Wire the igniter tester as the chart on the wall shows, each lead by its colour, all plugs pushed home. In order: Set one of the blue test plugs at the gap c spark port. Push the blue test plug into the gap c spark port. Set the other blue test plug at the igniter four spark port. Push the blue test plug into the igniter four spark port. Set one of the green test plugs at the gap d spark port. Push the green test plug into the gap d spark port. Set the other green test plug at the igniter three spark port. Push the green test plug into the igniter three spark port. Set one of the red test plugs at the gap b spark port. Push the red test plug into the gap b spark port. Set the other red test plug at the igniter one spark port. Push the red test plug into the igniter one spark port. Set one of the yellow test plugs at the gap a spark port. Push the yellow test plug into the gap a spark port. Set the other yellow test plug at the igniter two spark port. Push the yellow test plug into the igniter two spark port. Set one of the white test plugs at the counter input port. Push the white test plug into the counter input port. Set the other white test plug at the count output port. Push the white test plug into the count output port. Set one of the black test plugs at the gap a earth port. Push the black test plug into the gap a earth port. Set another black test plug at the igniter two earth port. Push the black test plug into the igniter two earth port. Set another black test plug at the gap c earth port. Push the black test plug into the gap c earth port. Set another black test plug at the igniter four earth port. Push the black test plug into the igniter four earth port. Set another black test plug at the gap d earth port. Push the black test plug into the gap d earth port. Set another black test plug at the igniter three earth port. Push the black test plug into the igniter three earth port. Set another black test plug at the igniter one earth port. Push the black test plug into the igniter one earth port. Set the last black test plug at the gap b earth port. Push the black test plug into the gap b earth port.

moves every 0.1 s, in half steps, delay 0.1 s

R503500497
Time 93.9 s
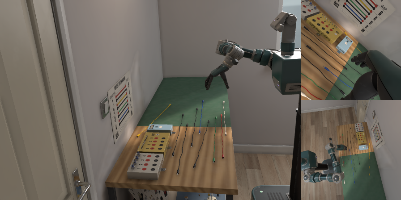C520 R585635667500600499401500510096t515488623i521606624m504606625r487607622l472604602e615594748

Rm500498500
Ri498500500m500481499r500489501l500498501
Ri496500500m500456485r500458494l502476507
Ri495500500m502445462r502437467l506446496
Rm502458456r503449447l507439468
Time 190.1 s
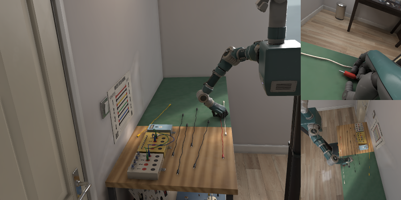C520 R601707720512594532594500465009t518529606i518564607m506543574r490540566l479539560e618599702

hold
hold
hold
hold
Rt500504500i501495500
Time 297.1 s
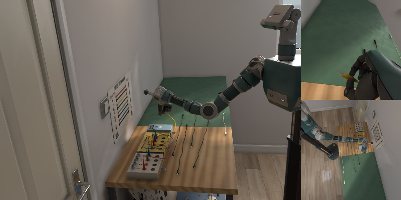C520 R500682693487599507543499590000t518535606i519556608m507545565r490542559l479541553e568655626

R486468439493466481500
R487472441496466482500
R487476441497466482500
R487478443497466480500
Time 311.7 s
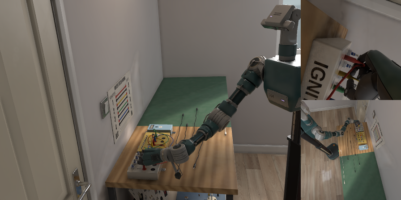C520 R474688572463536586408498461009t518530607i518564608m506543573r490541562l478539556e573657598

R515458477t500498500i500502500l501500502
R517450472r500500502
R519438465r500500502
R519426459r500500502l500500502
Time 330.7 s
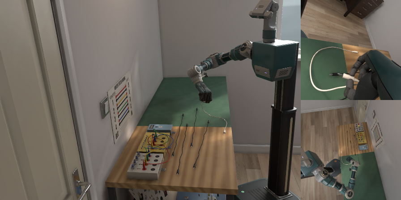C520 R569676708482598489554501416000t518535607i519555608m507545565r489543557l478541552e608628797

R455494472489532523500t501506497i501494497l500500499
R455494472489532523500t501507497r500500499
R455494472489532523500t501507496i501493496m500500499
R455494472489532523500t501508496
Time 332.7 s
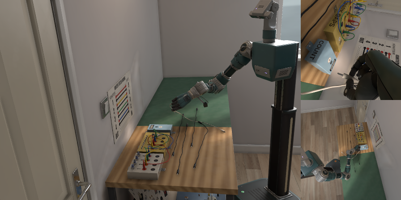C520 R513671682427547548445500417000t518535606i519555608m507545563r490543556l478541551e602664750

R432508472512532521500e471498406
R431512475514530520500e471490406
R435518475513526519500e475484409
R450526480509518514500e482484430
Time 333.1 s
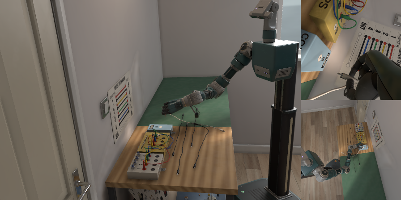C520 R499674678433533566429498430000t518535606i519555608m507545563r490543556l478541551e597662731

R467532487505512509500e488488451
R485532495
R496524500t501505497i501495497l501500499
R501512502t501503498i500497498l501500500
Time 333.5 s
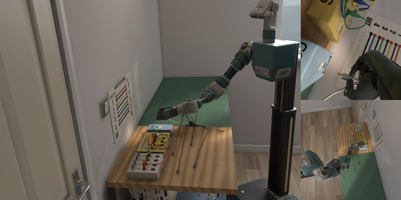C520 R495679677435531569427497432000t518535606i519555608m507545563r490543556l478541551e596661725

Rm500500501r500499501
Rl501500501
Rm500500502r500499502
hold
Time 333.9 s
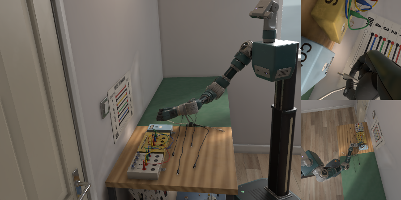C520 R495680677435531569427497432000t518535606i519555608m507545564r490542557l479541552e596661725

hold
hold
hold
R501514497
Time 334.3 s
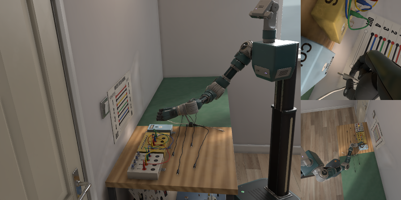C520 R495680677435531569427497432000t518535606i519555608m507545565r490542558l479541552e596661725

R501528497
R503532497
R503526497499500498500
R504520499
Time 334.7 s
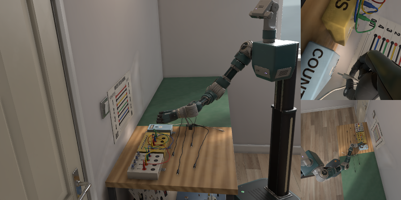C520 R495686677435531569427497432000t518535606i519555608m507545565r490542558l479541552e597662723

R504514499
R504512499
R504510499
hold
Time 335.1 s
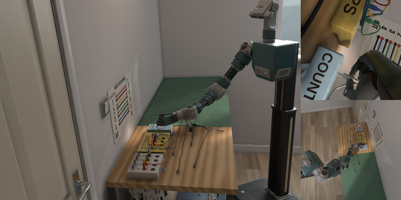C520 R495689677435531569427497432000t518535606i519555608m507545565r490542558l479541552e597662723

hold
hold
hold
hold
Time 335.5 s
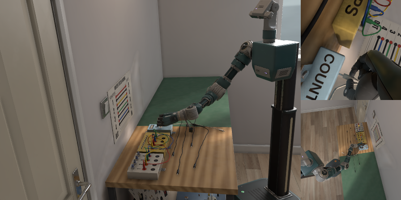C520 R495689677435532569427497432000t518535606i519555608m507545565r490542558l479541552e597662723

Rt500506498i501494497l500499501
Rt501509497i502492496
R502502499499500498500t501509496m500500499r500501499l500500499
R503506501497500497500m500500498r500501498
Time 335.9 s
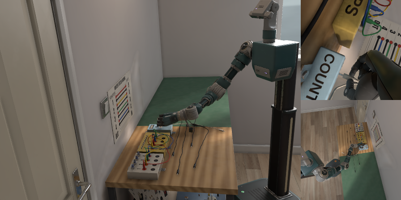C520 R495689677435532569427498432000t518536606i520556608m507545565r490543557l478541552e597662723

R503508501497500497500i501491495
R503510501497500497500t502510495i501489494
R502508499497500497500t501512494i501488492l500501500
R502508499t502514493i501486491
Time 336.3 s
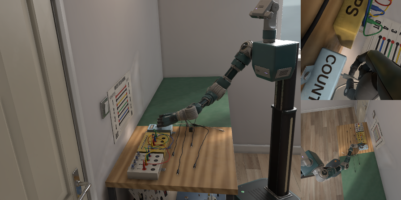C520 R495690677436536568426497432000t517536606i520555608m507545563r490543556l478542551e597662723

R503508501499500498500t503516491i502484489
Rt504517490i503483488
Rt504518489
hold
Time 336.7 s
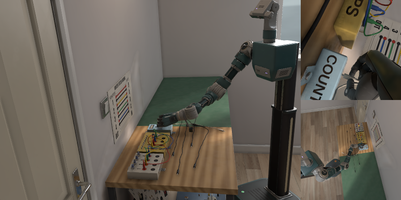C520 R495691677436536568426498432000t517536606i519555608m507545563r490543556l478542551e597662723

R504504499t503514492i503487491
R504500499t501505498i501495498
R502496499t500499500i500501500
R502494499t500498500
Rt500498500i500502500
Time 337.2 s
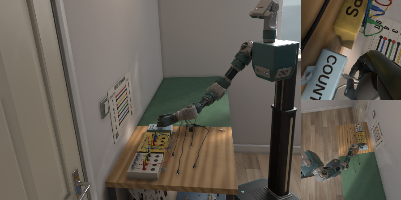C520 R495691677436536568426498432001t517534606i519556608m507545563r490543556l478542551e597662723

R503488501t500497501i500502500
R503480501t500497500i500503500
R502478499500500500500
R502482499t500501500i499503500m500499503r500499502l500499502
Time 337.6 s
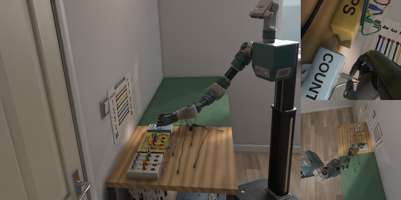C520 R495688677436536568426498432006t517531606i519559608m507545563r490543556l478542551e597662724

R502488499t500502500m500499507r500497504l500499503
R502494499m500498507r500498506l501498505
Rm500500506r500500504l501499503
Rt501503500i501496500m500500505r500500506l501498505
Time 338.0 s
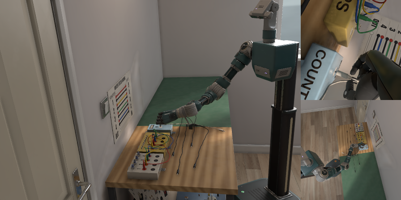C520 R495686677436536568426498432004t517533607i518561608m507543570r490540561l478540555e597662724

Rt501505500i501494500
hold
Ri501494499l500500501
Rt500497499i500499499
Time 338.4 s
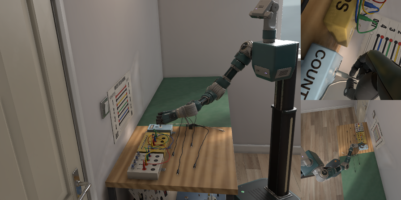C520 R495686677436536568426498432000t518537607i519556609m507543574r490540566l479539559e597662724

Rt500503497i501494496m500500499r500500499l500501499
Rt501512492i502487491m500500497r500500497l501500497
Rt502518490i504483489l501500497
Rm500500497r500500497l501501497
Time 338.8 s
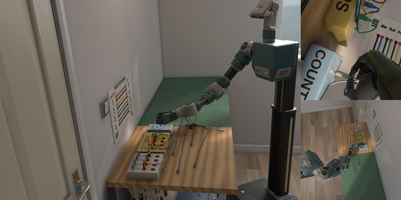C520 R495687677436536568426498432000t518538605i520553607m507543571r490540564l479539557e597662724

Rm500500497r500500497l501501498
Rt502517490i503484490m500500497l500500498
Rm500500497r500500497l500500498
Ri504484489m500500497l500500498
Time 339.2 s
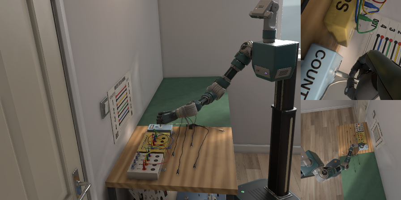C520 R495686677436536568426498432000t518538606i519552607m507543568r490540561l479540555e597662724

hold
R504504499t503518489i504483488m500500497r500501497l500501498
R504510499
R506516500
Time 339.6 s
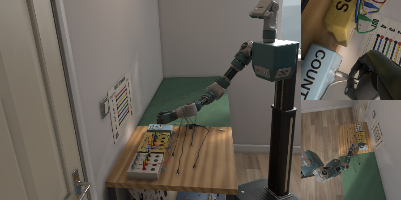C520 R495687677436536568426497432000t517538606i519552607m507543564r490541557l479541552e597662724

R504520500t503518489m500501499r499501499l500501499
R505524502
R504522500
R507526502m500501499r500502499
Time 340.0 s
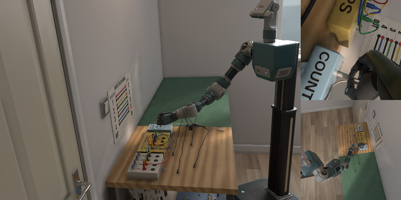C520 R495688677436536568427497432000t516538606i519552608m507544563r490542556l478542551e597662723

R507530502
hold
hold
R505522502i504483488
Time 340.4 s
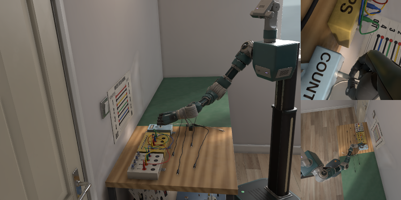C520 R495688677436536568427496432000t516538606i519552608m507545563r490543556l478542551e597662723

R504516505t504512493i503489492m500500502r500499502l500499501
R504510505t502501498i500502497m500498507r500498505l500499503
R503504503t502492502i499511500m499498509r500496507l501497506
R507494497t502491502i499512501m499499505r500498507l501498507
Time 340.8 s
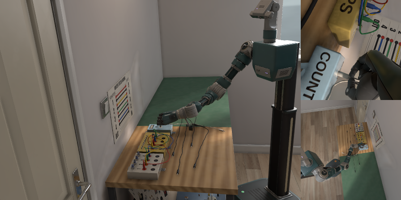C520 R495689678436537568427497432000t517537605i519556606m507543569r490541560l478540554e597662724

R515480488t501490502i498511502m500500502
R523460481t500496500i499504500m500500502r500501503
R530448476499500498500t500500499m500500504r500500502l500500501
R534434472493500492500i500499500
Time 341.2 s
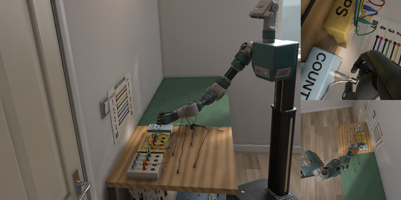C520 R499683674436537568427498432011t518528607i517566608m506543572r490540566l479539559e598663723

R541426472486500486500t500501500i500499500e493492494
R558434478479500478500e497496503
R574452487478500474500e494498519
R584472496474498471500e503506525
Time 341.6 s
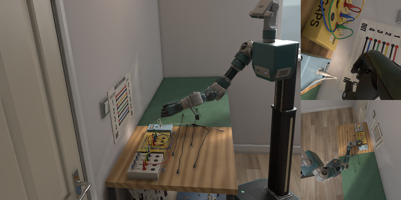C520 R508671670441552562427499432010t518529606i517565608m506543574r490540566l478539559e597662725

R582482502472500472500
R579490505472500472500
R576494504472500472500
R574498504472500472500e523518515
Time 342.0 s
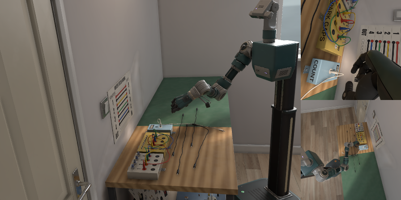C520 R525669669453573549428500431010t518529606i517565608m506543574r490540566l478539559e602666728

R572502505472500472500e517514522
R569504508473500474500e517510528
R569506508472500472500e525514523
R569508506472500472500
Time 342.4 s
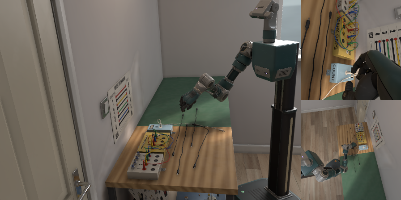C520 R540670670468589532428499430010t518529606i517565608m506543574r490540566l478539559e607669733

R570512506474500471500
R570514506475500473500
R569518506473500474500
R569522508472500472500
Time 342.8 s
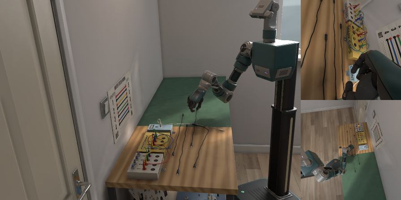C520 R557673671489599511428500430010t518529606i517565608m506543574r490540566l478539559e617675736

R571526508472498472500
R573532507472498472500
R575538506474500471500
R576544508475500473500e571512553
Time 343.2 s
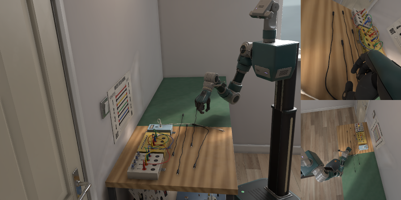C520 R570679672506600493429500430010t518529606i517565608m506543574r490540566l478539559e632680741

R573550507476498475500e572504561
R560548507480498480500e569502547
R544538505486500486500
R526520501
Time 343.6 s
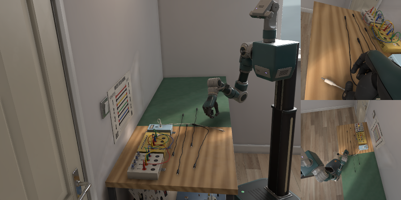C520 R584688672522595478430500429010t518529606i517565608m506543574r490540566l478539559e646681750

hold
R501500497500500500500
hold
R503502497
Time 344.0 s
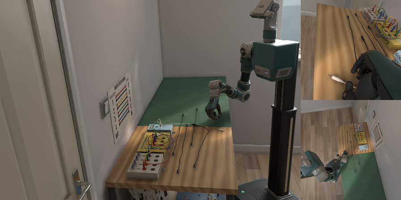C520 R586690672524594476429500429010t518529606i517565608m506543574r490540566l478539559e647681750

R507516489500502500500
R512532481500504500500
R514544475500504500500
R514546475500506500500
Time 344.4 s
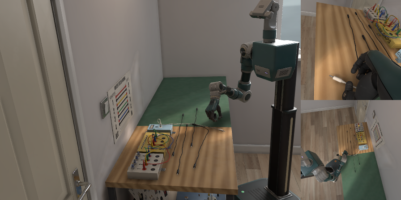C520 R588696669524594476428500430010t518529606i517565608m506543574r490540566l478539559e650681749

R510544481e517500504
R507540485500504500500e501496519
R505534490e498496518
R504530494
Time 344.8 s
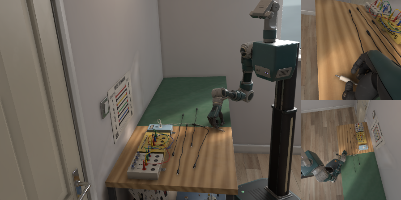C520 R589705666523594475426501433010t518529606i517565608m506543574r490540566l478539559e652681750

R505522496
R505516496
hold
hold
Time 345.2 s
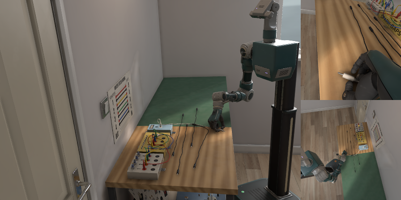C520 R589708665523594475426500433010t518529606i517565608m506543574r490540566l478539559e653681751

hold
R502502499
Ri500499500
Rt500504500i501495500
hold
Ri501495500
Ri500495500
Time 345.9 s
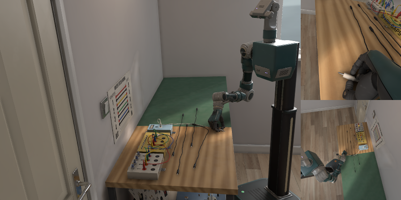C520 R589708666523594475426500433004t518533606i518561608m506543574r490540566l478539559e653681751

Rt499502500i500495500
Ri500495500
Rt500503500i500500501
Rt500500499i500499499
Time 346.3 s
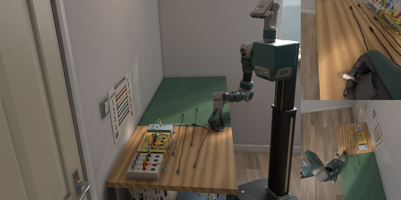C520 R589708665523594475426500433001t518534606i518557608m506543574r490540566l478539559e653681751

Rt501503498i501497498m500500498r500501498l501501498
Rt500504497i501494496m500500497r500500497
Ri501495497m500500497l501501497
Rt500503499i500496499m500500497r500500497
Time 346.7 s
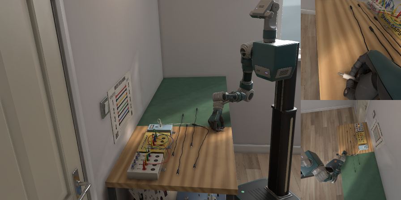C520 R589708666523594475426500433000t518535605i519556607m506543571r490540563l479540557e653681751

Rt500501500i500498500m500500497r500500497l500500498
Rm500500497r500500497l500500498
Rt500502499m500500497r500500497l500500498
R501496497t501504498i501496498m500500497l500501498
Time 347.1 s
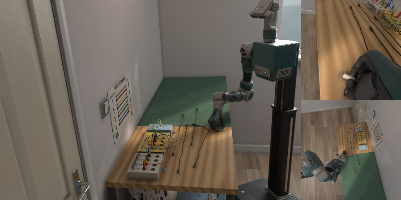C520 R589708666523594475426500433000t518535606i519556607m506543567r490540560l479540554e653681751

R501488497t500505498i501495498m500500497r500501498l500501498
R499476498m500500497r500501498l500501498
R497464497t500502499i500497499m500501498
R492454496504498505500r500501499
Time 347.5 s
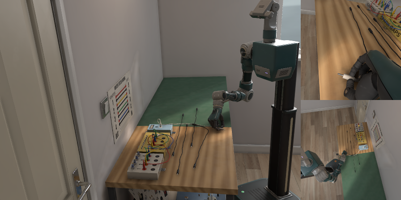C520 R589704665523594475426500433000t517535606i519555608m506544564r490541558l478541552e651681750

R486446492508494510500m500501500
R475440490512488515500
R463436486517484517500
R453438481520482520500
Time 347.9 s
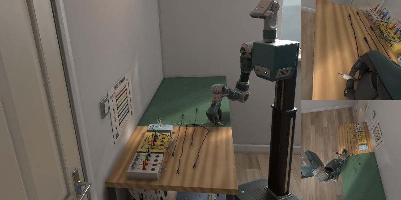C520 R582690664514598487432500426000t518535606i519556608m506544564r490542557l478541552e640681747

R444444476522480524500
R438454476521480526500
R438462478519480527500
R438470478517480528500m500500501l500500501
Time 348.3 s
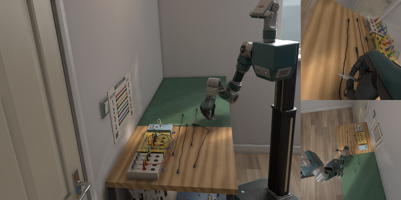C520 R568681660497600502444500417000t518535606i519556608m506544564r490542557l478541552e620676740

R438474478518480530500t501504499i501496498m500501500r499501500
R438478478518480530500t501504498i501495497m500500499r499501499l500500499
R441482479516480530500t501505498
R442484481514480531500t501506497i501494496m500500499l500501499
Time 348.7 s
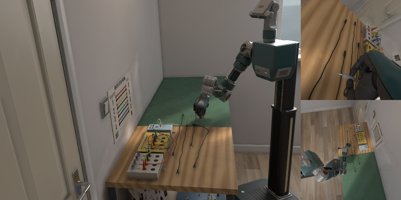C520 R554677656475596512456500410000t518535606i519555607m506545564r490542557l478541551e608670737

R444486480514480531500t500507496r500501499
R442486481512480532500
R442488481510480533500t500508497i501493497
R441490484507480531500
